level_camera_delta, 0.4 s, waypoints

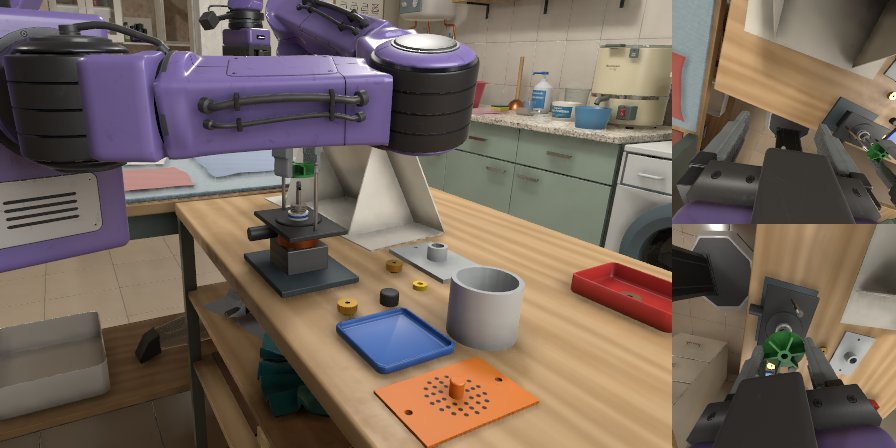R -54 153 757, 0 100 0, 60 0 80, 56. L -171 69 1007, 0 100 0, 68 0 -74, 94. Base. Camera 328, 1 31 95, 100 -2 0

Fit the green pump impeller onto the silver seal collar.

R500520500500500500490 L500500500 B500500500
